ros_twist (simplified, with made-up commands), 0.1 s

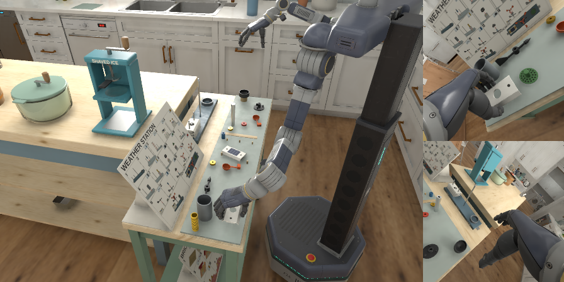R 585 -115 1118, 10 14 -99, 57 80 17, 96, tips 15 -12 123, 21 106 124, 4 106 125, -13 107 122, -28 104 102. L 92 617 859, 1 0 -100, -88 -47 -1, 53, tips 15 -13 124, 21 -80 125, 4 -81 125, -13 -78 121, -28 -77 109. Base. Camera -356 1167 1705, 56 -57 -61, -73 -69 -2

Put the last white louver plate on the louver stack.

right_twist: {linear: {x: 0.000, y: 0.000, z: 0.000}, angular: {x: 0.00, y: 0.00, z: 0.00}}
right_gripper: {position: 0.096}
right_thumb: {thumb_x: 0.000, thumb_y: 0.000, thumb_z: 0.000}
right_index: {index_x: 0.000, index_y: 0.000, index_z: 0.000}
right_middle: {middle_x: 0.000, middle_y: 0.000, middle_z: 0.000}
right_ring: {ring_x: 0.000, ring_y: 0.000, ring_z: 0.000}
right_little: {little_x: 0.000, little_y: 0.000, little_z: 0.000}
left_twist: {linear: {x: -0.038, y: -0.084, z: 0.231}, angular: {x: 0.00, y: 0.00, z: 0.00}}
left_gripper: {position: 0.038}
left_thumb: {thumb_x: 0.000, thumb_y: 0.000, thumb_z: 0.000}
left_index: {index_x: 0.000, index_y: 0.000, index_z: 0.000}
left_middle: {middle_x: 0.000, middle_y: 0.000, middle_z: 0.000}
left_ring: {ring_x: 0.000, ring_y: 0.000, ring_z: 0.000}
left_little: {little_x: 0.000, little_y: 0.000, little_z: 0.000}
cmd_vel: {linear: {x: 0.000, y: 0.000}, angular: {z: 0.00}}
